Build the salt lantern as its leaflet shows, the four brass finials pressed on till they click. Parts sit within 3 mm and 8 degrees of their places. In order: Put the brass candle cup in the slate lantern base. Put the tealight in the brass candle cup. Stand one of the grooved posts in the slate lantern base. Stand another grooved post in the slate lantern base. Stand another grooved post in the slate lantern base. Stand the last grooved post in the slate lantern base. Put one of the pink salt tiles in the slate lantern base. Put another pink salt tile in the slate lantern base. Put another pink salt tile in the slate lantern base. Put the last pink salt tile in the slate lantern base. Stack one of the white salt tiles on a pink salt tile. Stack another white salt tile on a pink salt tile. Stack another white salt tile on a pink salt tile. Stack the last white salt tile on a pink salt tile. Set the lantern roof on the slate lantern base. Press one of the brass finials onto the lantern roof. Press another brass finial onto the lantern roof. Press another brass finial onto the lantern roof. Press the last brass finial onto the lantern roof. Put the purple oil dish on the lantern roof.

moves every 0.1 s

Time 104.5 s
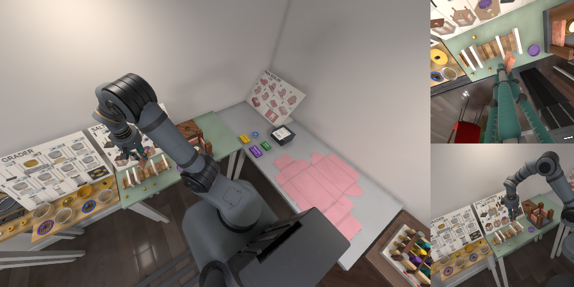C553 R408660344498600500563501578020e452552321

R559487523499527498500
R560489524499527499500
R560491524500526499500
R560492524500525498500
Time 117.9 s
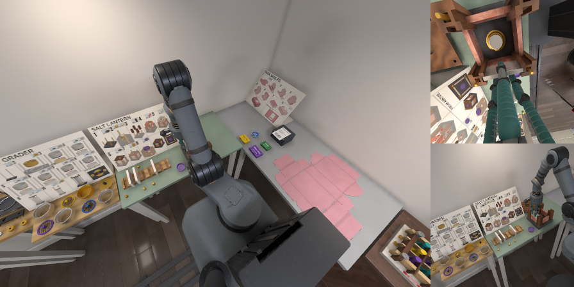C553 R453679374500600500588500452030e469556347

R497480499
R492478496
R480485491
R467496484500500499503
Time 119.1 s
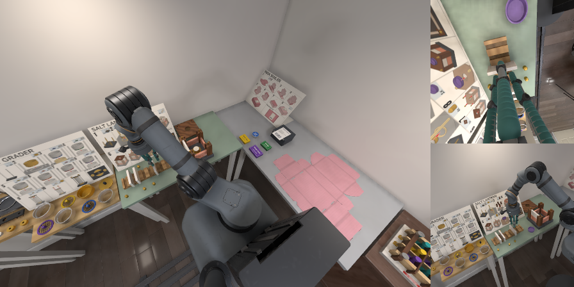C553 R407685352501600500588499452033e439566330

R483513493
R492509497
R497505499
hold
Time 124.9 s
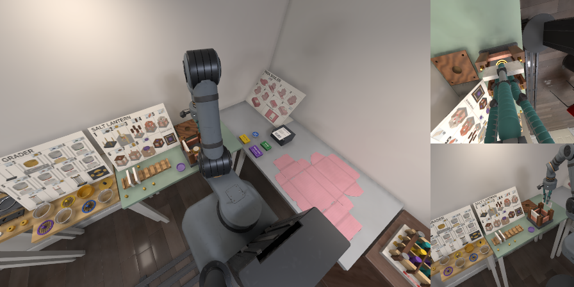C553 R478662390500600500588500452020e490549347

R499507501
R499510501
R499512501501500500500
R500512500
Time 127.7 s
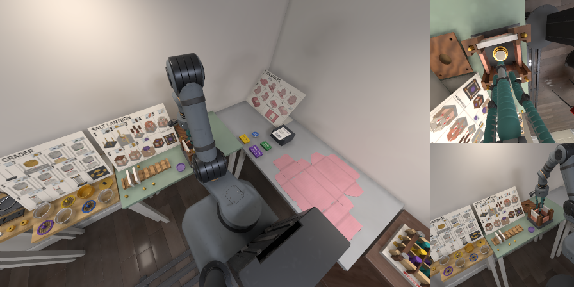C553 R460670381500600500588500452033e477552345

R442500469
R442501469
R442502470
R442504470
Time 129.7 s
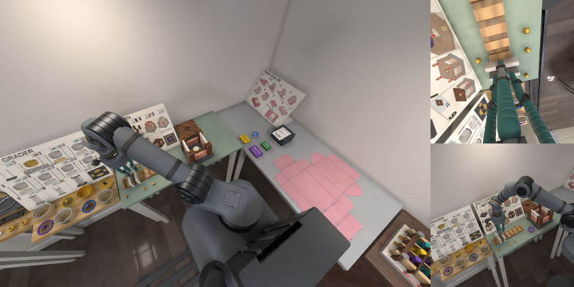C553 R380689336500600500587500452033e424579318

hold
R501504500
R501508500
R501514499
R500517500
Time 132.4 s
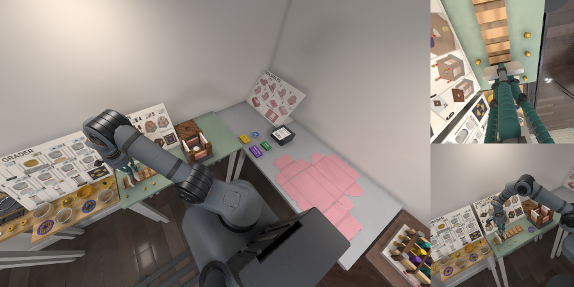C553 R384688337499600500591501458020e426575319

R542465515499482499500
R549466516499479499500
R552469517500476499500
R553471517500473498500
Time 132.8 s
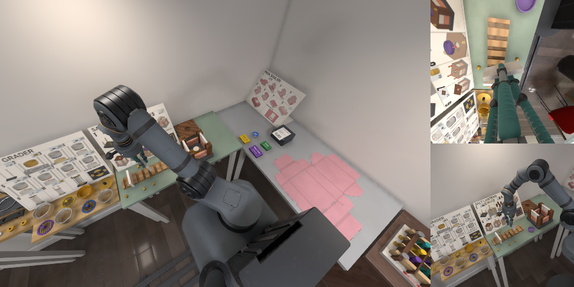C553 R403673344498600500599502487020e442559322

R554473518500471498500
R555475518500470498500
R556477519500470498500
R556478519499470498500
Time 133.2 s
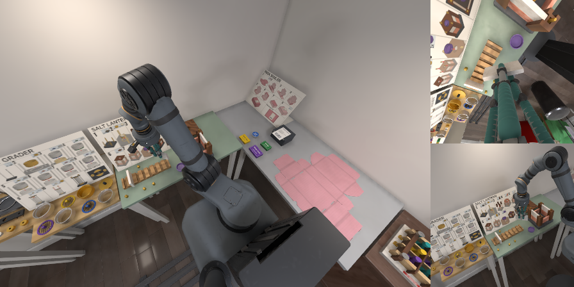C553 R426662352499600501595501530020e461548325

R556480519499471498500
R557482519500471498500
R558485519500473498500
R557488519500475499500
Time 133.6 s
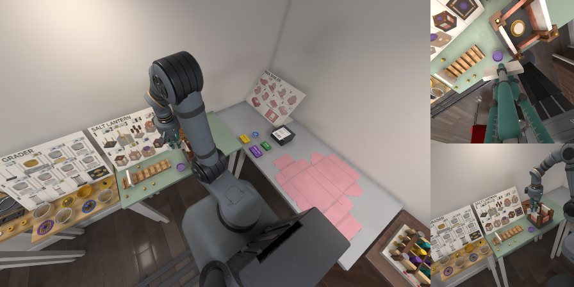C553 R450654360499600501575500566020e481543326

R552494518499479499500
R546500516500483499500
R538507513500487499500
R530512510500490499500
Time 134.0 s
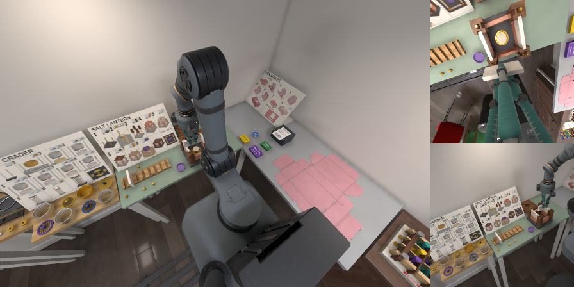C553 R469654367499600500555501584020e493541329

R519516507500493499500
R509517503500496499500
R502513501501498499500
R500508500
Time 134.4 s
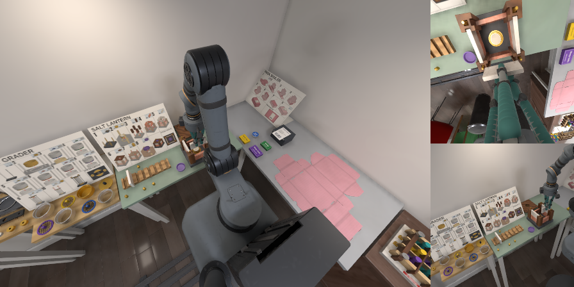C553 R475661369500600500548500587019e494543334

hold
hold
hold
R500500500
hold
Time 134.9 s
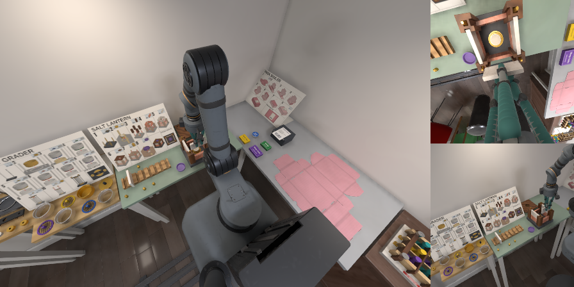C553 R475662369500600500549499587020e493543335

hold
hold
R500503500499500501500
R501507500
R501510500499500501500
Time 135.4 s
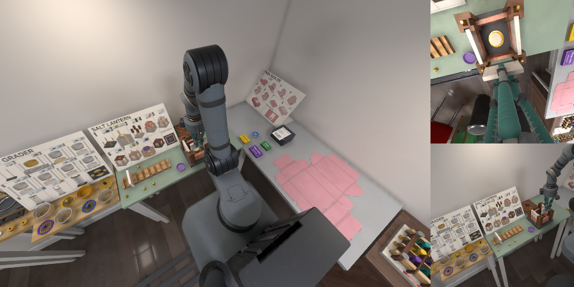C553 R475663370500600500548501587019e493543337

R501512499
R500512499
R500512500
R500514500
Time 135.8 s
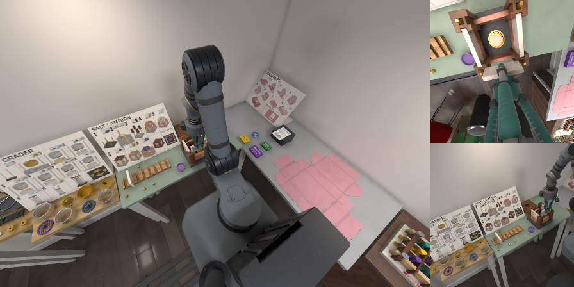C553 R475668369499600499549501587019e491545341

R500517500500499501500
R499519500
R500519500500500500500
R500516499
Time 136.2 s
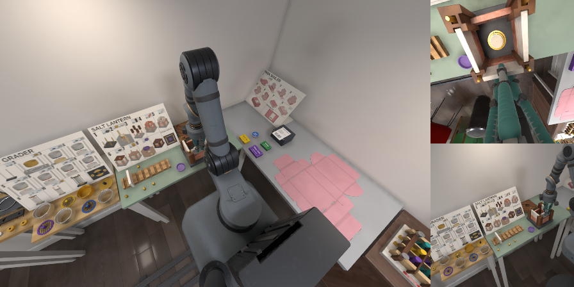C553 R475677369499600499548502588019e488549348

R499512499
R500507500
R500504500
hold
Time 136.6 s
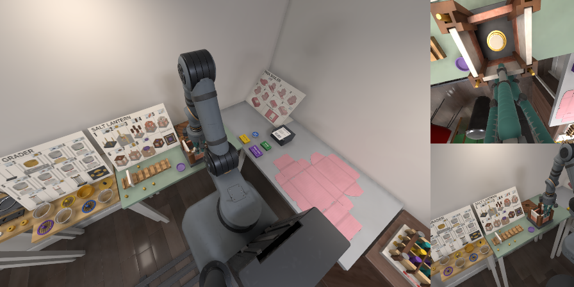C553 R475680369499600499548501588019e486551351

R499502500
hold
hold
R499503500500500500510
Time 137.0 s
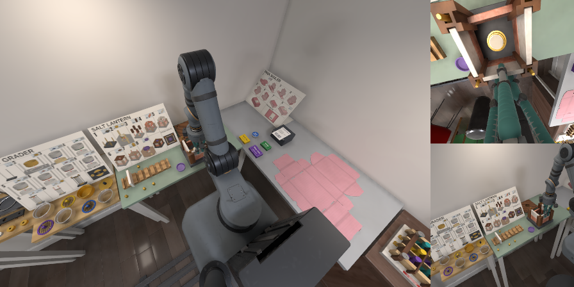C553 R475680369499600499548501588019e486551351

hold
hold
R500500500
hold
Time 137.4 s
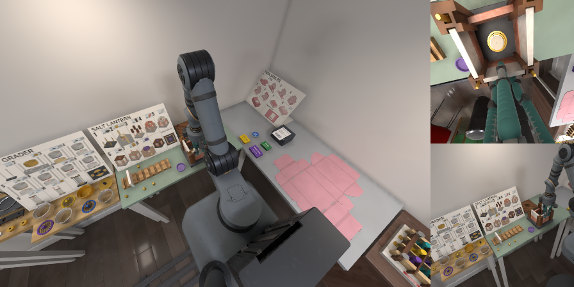C553 R475681369499600499548501588030e486551351

hold
R500497500
R500491500
R499482500500499500500
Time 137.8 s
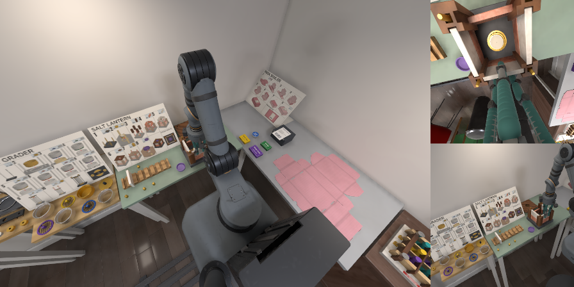C553 R475679369499600499548501588030e487550350

R497473499500497500500
R488471496500494500500
R474475491500491500500
R459483486500486500503
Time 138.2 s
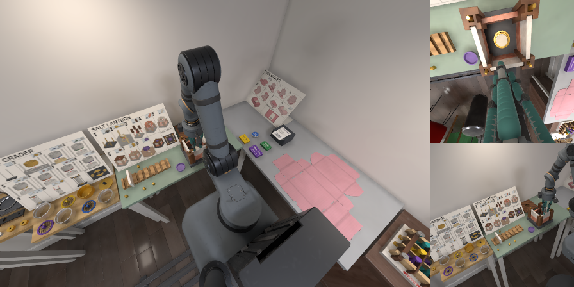C553 R469668367498600499541501591030e488545339

R446491481500480499500
R440497479499476499500
R439502478500474500500
R439505479500472501500
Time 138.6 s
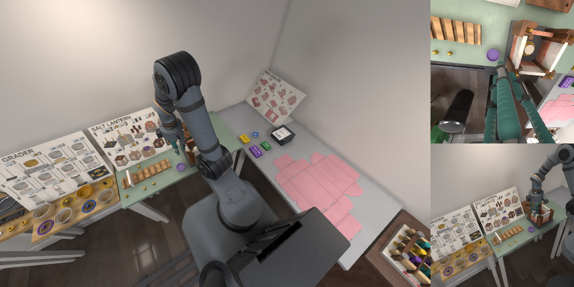C553 R446666359500600499509501600033e475547334

R440508479500470501500
R439510479500469500500
R439512479500469500500
R440514479500470501500
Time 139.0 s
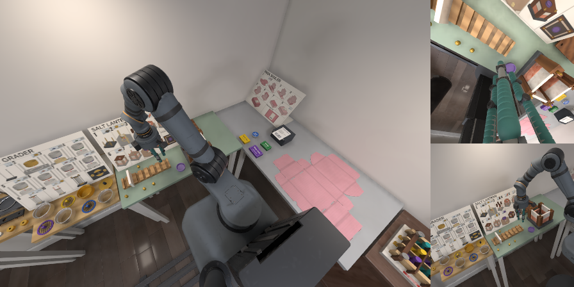C553 R420670349501600499464502593033e456554330

R441515479501470502500
R442516480501471502500
R442518480500473501500
R445520481500477501500
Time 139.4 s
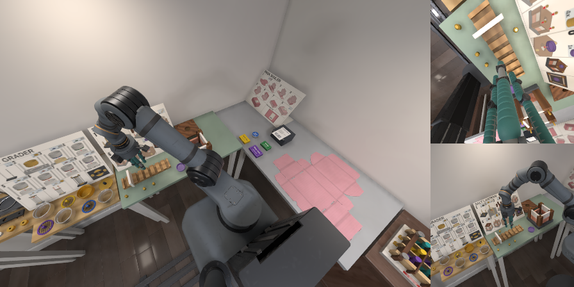C553 R395677340501600499429501570033e438566325

R450521484501481502500
R459520487501485502500
R469518491500489502500
R479516495500493502500
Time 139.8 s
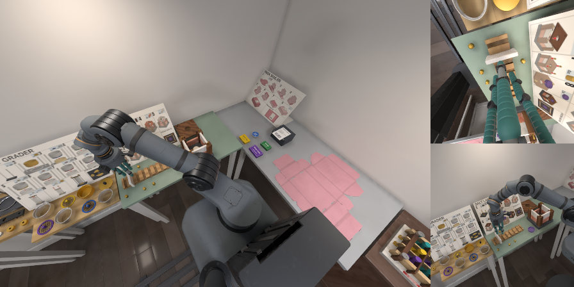C553 R378685333501600500414501552033e426580321

R489513499500496502500
R496508500
R499503501
hold
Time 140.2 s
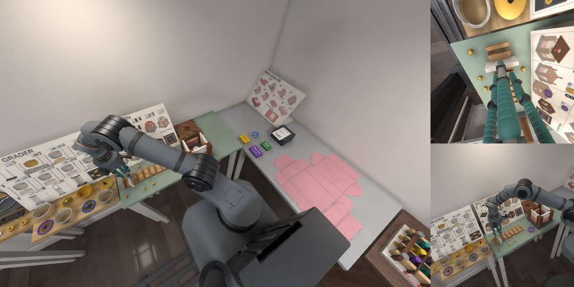C553 R375689332500600500413500548033e423583320

R500500500500500500500
R500500500
hold
hold
R500504501
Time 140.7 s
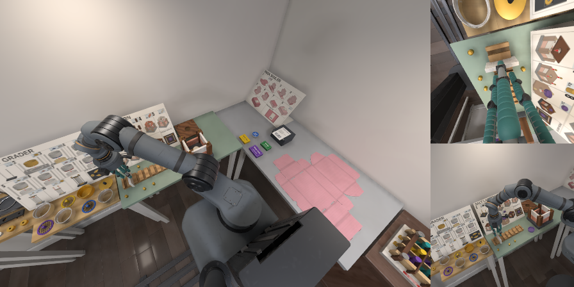C553 R375689332500600500412500548033e423583320

R500508501500500499500
R500513500
R500516500
R501516500
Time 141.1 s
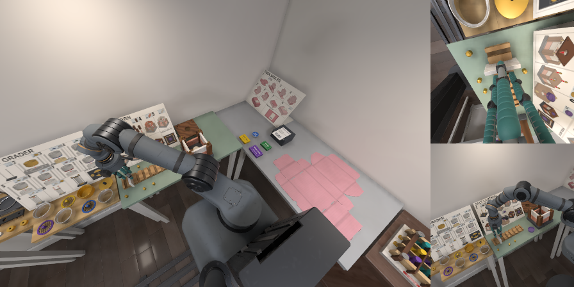C553 R375694332501600500412501548033e422587320

R500513501
R500510500
R500506500
hold
